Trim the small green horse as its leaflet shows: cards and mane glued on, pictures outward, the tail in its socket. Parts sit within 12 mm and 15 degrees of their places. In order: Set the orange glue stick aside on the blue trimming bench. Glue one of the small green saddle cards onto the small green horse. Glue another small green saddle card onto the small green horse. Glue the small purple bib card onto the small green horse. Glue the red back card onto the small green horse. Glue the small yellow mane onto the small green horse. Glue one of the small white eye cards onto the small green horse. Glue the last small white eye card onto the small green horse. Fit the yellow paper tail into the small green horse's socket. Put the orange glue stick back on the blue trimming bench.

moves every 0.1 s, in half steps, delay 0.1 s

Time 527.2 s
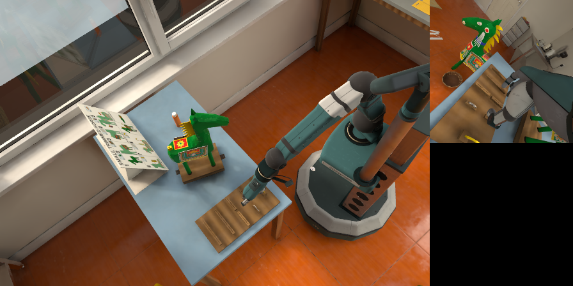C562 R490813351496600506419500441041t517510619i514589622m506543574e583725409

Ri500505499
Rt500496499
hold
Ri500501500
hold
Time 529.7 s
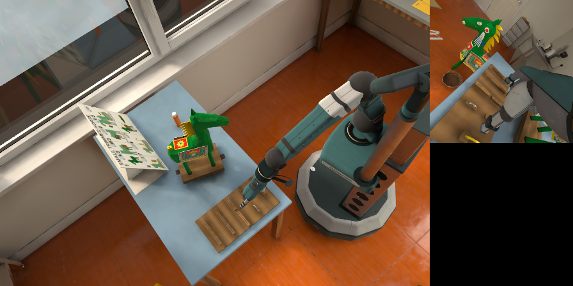C562 R490813351496600506419500441072t516488623i515606624m506543574e583725409

hold
hold
hold
hold
hold
hold
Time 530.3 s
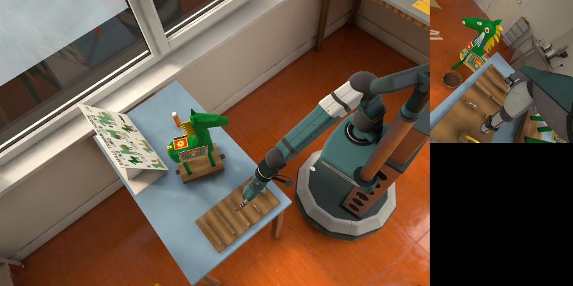C562 R490813351496600506419500441072t516488623i515606624m506543574e583725409

hold
hold
hold
hold
hold
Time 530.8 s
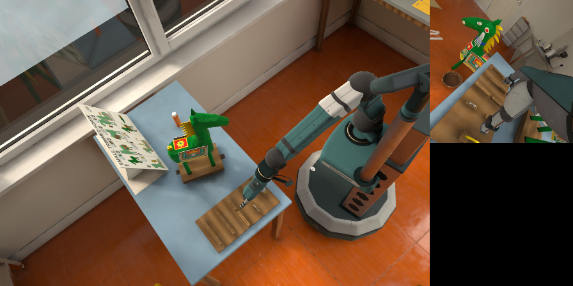C562 R490813351496600506419500441072t516488623i515606624m506543574e583725409

hold
hold
R500502500t499502501i500499500
R498514502t500518502i500489502
R497528505
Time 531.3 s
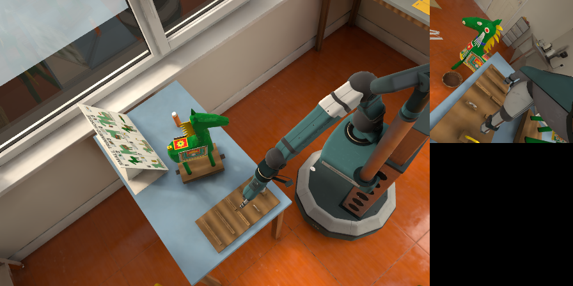C562 R490813351496600506419500441070t515488623i515604624m506543574e583725409

R495534507500498502500i500485501
R497534507t500509499i500488500
R497534505500500500500t500512500i500490500
R497536505502500500500t500514500i500489500
R499536504t500512500i500489500
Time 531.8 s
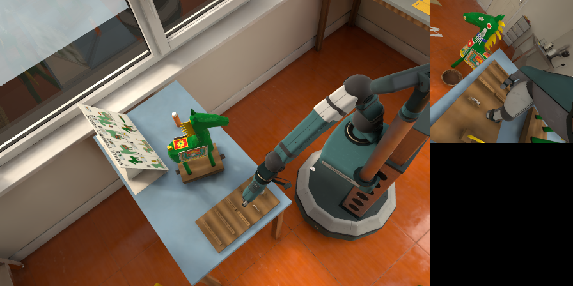C562 R489822352495600507420500440037t516512625i515585626m506543574e580726407

R501534504t500509500i500489500
R500532502t500508500i500487500
R500528502t500509500i500489500
R500518502t500506498i501492498m500500499
Rt500503500i500496500m500501500
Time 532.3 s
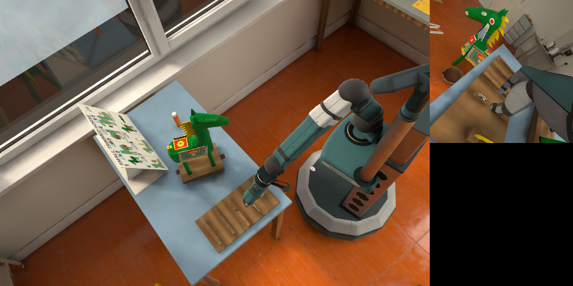C562 R489831353495600508420501440013t516527625i515566626m506543574e576728406

Rt500506498i501492498m500500499
Rt501515496i502484495m500500497
Rt500501500i500498500m500500501
Rt500504499i500497499m500500499
Rt499492502i498511503m500500502
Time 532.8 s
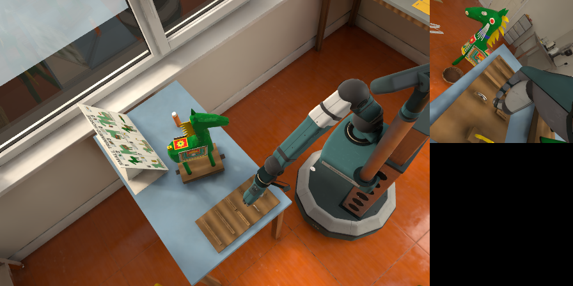C562 R489831353495600508420501440000t516536622i517556623m506544573e576729405

Rt499494502
Ri499507502
hold
hold
R508514488
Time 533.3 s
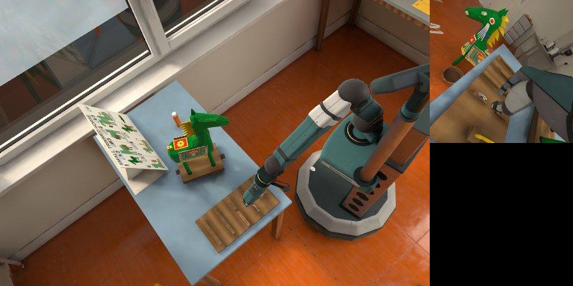C562 R489831353495600508420501440010t515529625i515564625m506544574e576729405

R514526479498498498500
R514530481
R510528490
R505524495
R504520497
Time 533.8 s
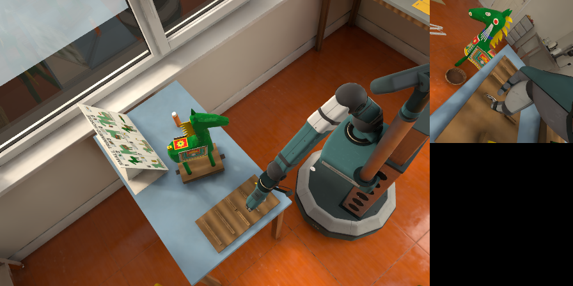C562 R491838349496600506420500439010t515529625i515564625m506544574e574730403

R502512498500500500500
hold
hold
hold
Rt500507500i500495500
hold
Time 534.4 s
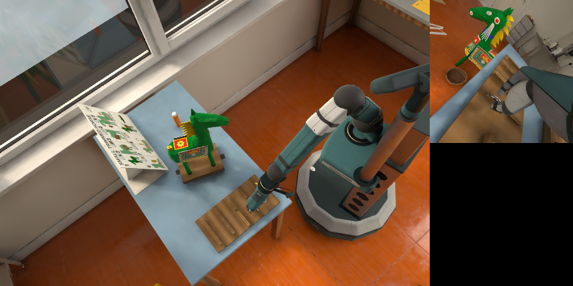C562 R491840349496600506421500439010t515529625i515564625m506544574e573731402

Rt500507500i500494500
Rt501506500i501494500
Rt500506500i501494500
Rt500506500i501494500
Rt500503499
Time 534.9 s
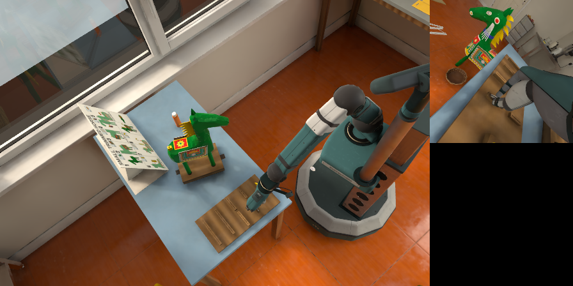C562 R491840349496600506421500439000t515538625i516556626m506544574e573731402

Rt501506498i501493498m500500499
Rt501510496i502490496m500500497
Rt501512496i502489496
Rm500500497
R502492500i501489496m500500497
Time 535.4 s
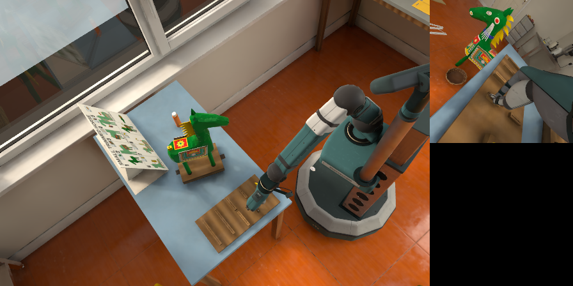C562 R491840349496600506420500439000t515541624i517553626m506544572e573731402

R500480500m500500497
R500464500m500500497
R500450502
R502456500m500500497
R502478500
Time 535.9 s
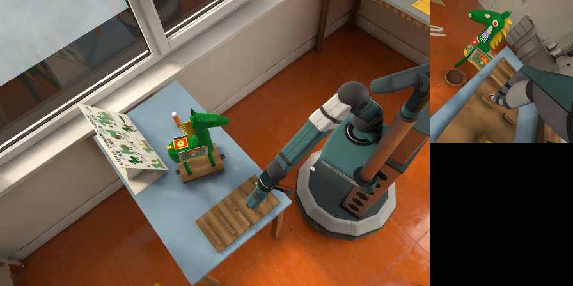C562 R491833349496600506420500439000t515542624i516553626m507544568e576729404

Rm500500497
hold
hold
Rm500501498
R502488502
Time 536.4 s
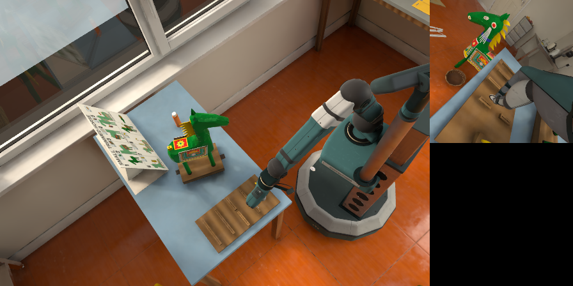C562 R492830349496600506421500439000t515542624i516553626m507544564e577728405

R506464507
R515444523504496501500
R528436545511492502500
R535450570515488503500
R537476592519486504500
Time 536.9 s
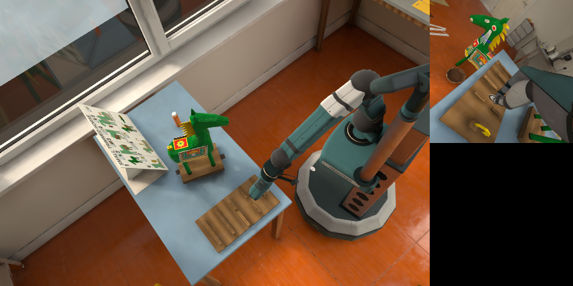C562 R496818356494599511423502436000t515542624i516553626m507545563e585724410

R529502604521488502500
R514520609521490502500
R500536610520492500500
R490544610520496498500
R485548609520498496500
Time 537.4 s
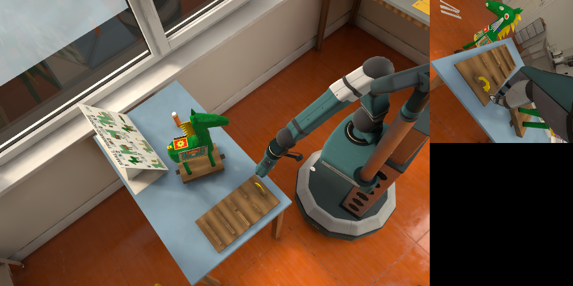C562 R501822384490595528429513430000t515542624i516553626m507545563e595720419

R485552609518498496500
R487556609518498496500
R491560608517498494500
R495564605515498493500
R500568602514496491500
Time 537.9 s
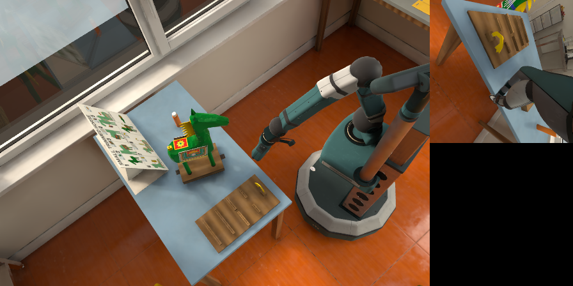C562 R498836412493590542431527432000t515542624i516553626m507545563e587722421

R505574597514494491500
R511580592514492489500
R518586586514492487500
R522588579511490485500
R527592572511488483500
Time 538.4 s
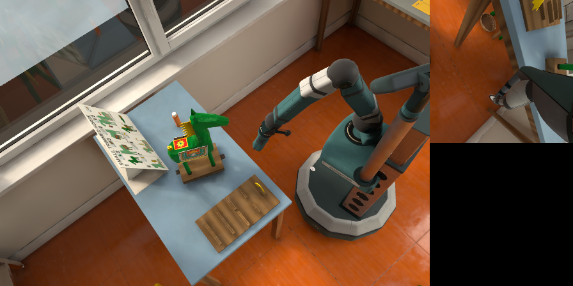C562 R502857435500585553440542432000t515542624i516553626m507545563e572728426

R532594565509486484500
R538596558507486484500
R543596548505486483500
R547596539504484481500
R551596532502482479500
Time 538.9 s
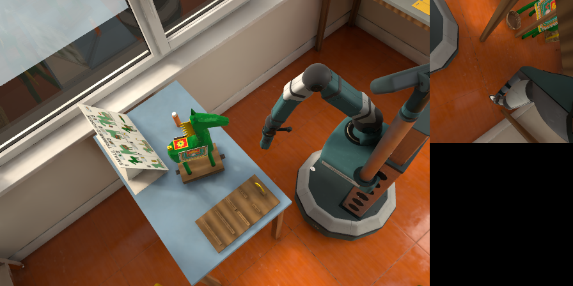C562 R512883451506581559457555429000t515542624i516553626m507545563e554741435

R558596523500480478500
R562594514497478476500
R564592505497476474500
R569590496494476473500
R571586490492476473500
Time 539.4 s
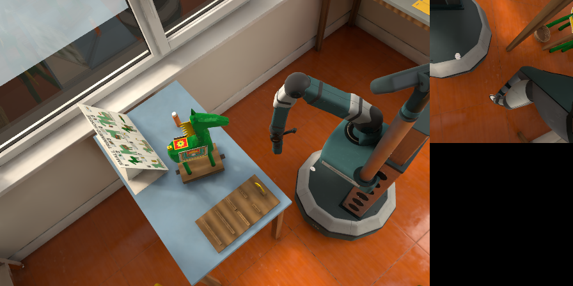C562 R529909455512580559486560421000t515542624i516553626m507545563e539761443

R574582485490476473500
R578580480488474472500
R581574477488472470500
R585568475486472470500
R588564472484472471500
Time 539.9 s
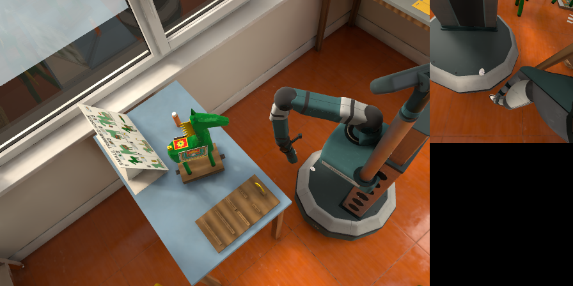C562 R550931449520582554522550416000t515542624i516553626m507545563e530784445

R590556471483472469500
R592548471481470469500
R585532468481468469500
R569512466484466471500
R547514470487468474500
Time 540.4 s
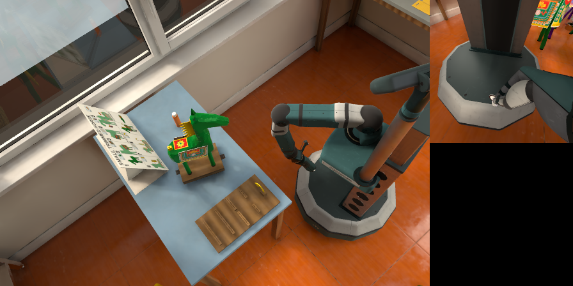C562 R575944440529583548557525422000t515542624i516553626m507545563e526807440

R529534480490474480500
R514548487493484487500
R505546495497492495500
R504538499
R502530500
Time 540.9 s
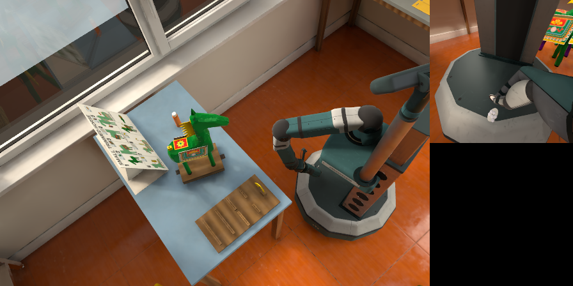C562 R580953436532582547573511432000t515542624i516553626m507545563e527821429

R502520500
hold
R500502500
hold
hold
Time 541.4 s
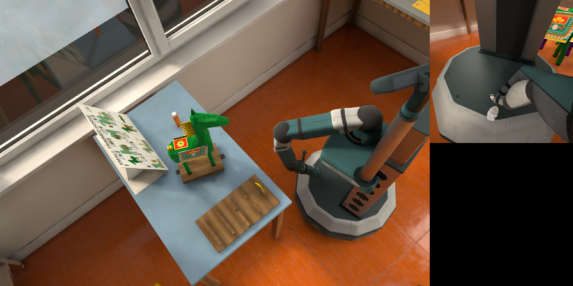C562 R581957436532582547573511432000t515542624i516553626m507545563e528826429

R500500500
hold
hold
R500504500502502498500
R498508500
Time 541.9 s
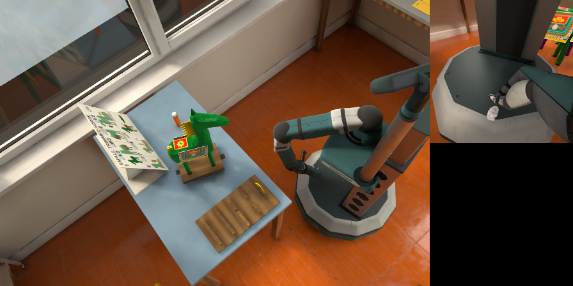C562 R581957436532582547573511432000t515542624i516553626m507545563e528826429

R498508502
R498506502
R497502505496500503500
R497500507495500505500
R495500507493500506500t502510497i502488495
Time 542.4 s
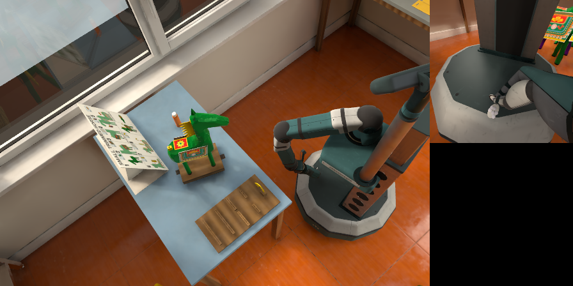C562 R580959436533582547572511431000t515542624i516553626m507545563e528827430

R494498509491498506500
R494498511491498508500
R494500511491498508500
R492500512491498506500
R492498512493498506500
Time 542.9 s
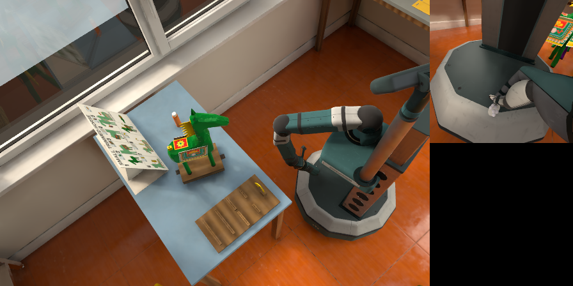C562 R578959439526588540572509431000t515541625i516552625m507545563e528824437

R492498510495498505500
R495500507496498503500
R497500505
R498500502500500500500
R500500500
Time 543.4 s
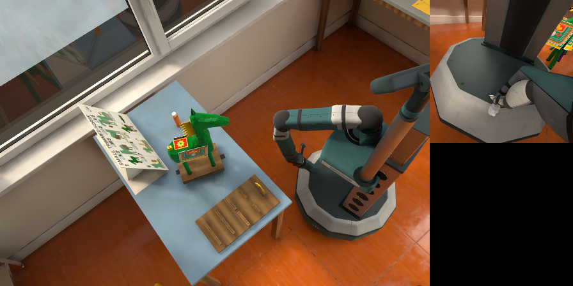C562 R577959441523590536572509431000t515541625i517552625m507545563e529823442

hold
hold
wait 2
R499500496512510500500
R500498492525520501500
R500498490529526500500
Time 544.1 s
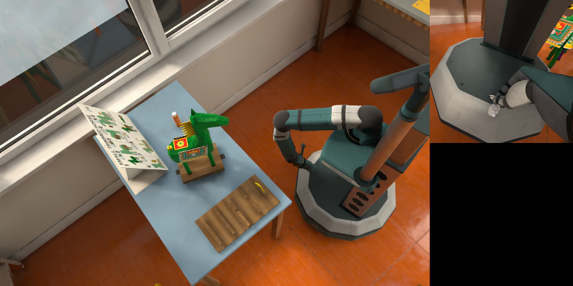C562 R577959440524589538570511430000t515541625i517552625m507545563e529823441

R498500490526526499500
R496504491526526497500
R496504491526528497500
R494504493524528497500
R493504493524528497500
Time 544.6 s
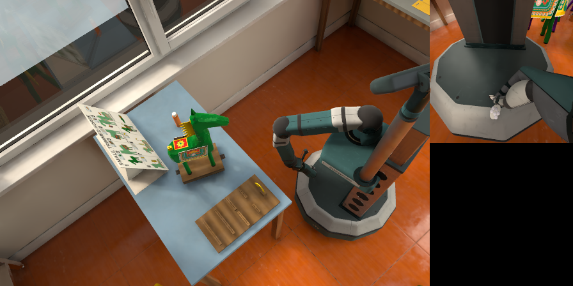C562 R577959438538576553552530420000t515541625i517552625m507545563e528824434

R493504495524528497500
R493504497520526496500
R496504501510516500500
R499502504501504506500
R500498508495496513500
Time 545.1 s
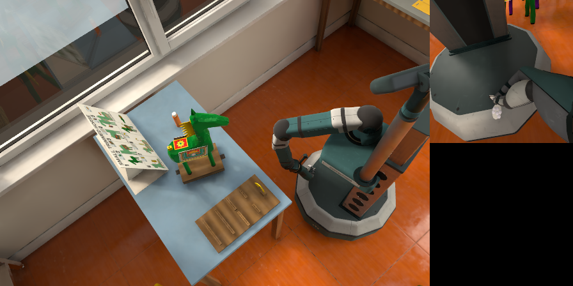C562 R575959437552565556534544417000t515541625i517552625m507545563e528827433

R498496513491492518500
R499496515491492516500
R497498515493494514500
R499498515494496511500
R498498513494496509500
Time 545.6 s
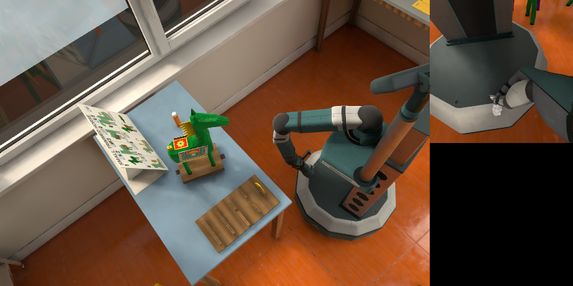C562 R575959440541574554532543416000t515541625i517552625m507545563e528822439

R497500513496494509500
R496500511496496509500
R497500507t503511496i502490496
hold
hold
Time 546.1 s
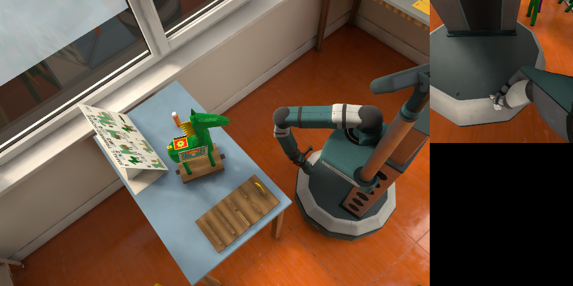C562 R574959443532580551531542415000t515541625i517552625m507545563e529820444

hold
hold
hold
hold
hold
R500496500499500496500
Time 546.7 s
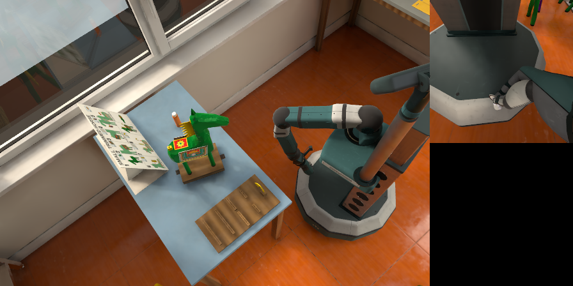C562 R574959443532580551531542415000t516542624i517553625m507545563e529820444

R500492498500502488500
R498496488503506477500
R500502480508508470500
R498504478512508467500
R497506484510508467500
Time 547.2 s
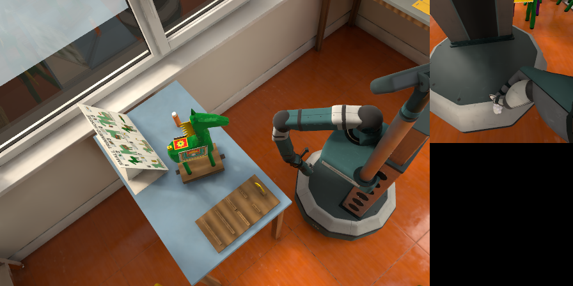C562 R574958441546572552534539415000t516542624i517553625m507545563e528823440

R496508493505506474500
R498508498502504481500
R498506500
R500504500
R500502502496498503500
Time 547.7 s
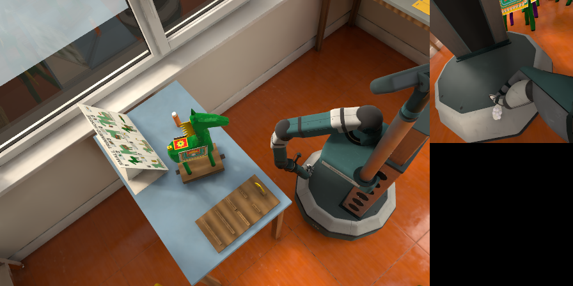C562 R574959439562558553538536415000t516542624i517553625m507545563e531832435

R501500504495498507500
R500498508494498511500
R498498511491496514500
R498498513491494514500
R498498511492496512500
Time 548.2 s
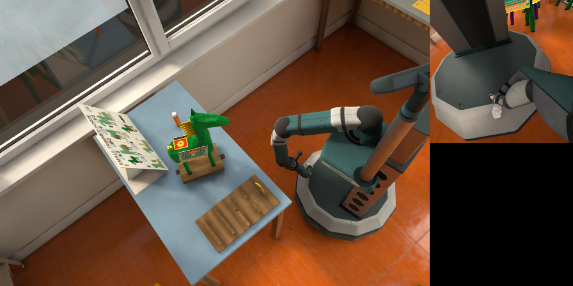C562 R574960440556565551538535414000t516542624i517553625m507545563e530829438

R498498511494496509500
R498498509496498509500
R498498509496498509500
R500498510496496509500
R498498511495496507500
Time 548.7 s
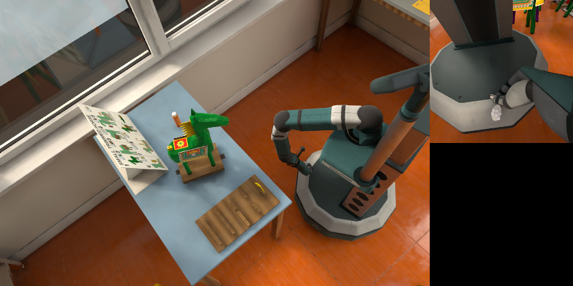C562 R573959443548573548537533413000t516542624i517553625m507545563e530825443

R498498509495498507500
hold
hold
R500500500
hold
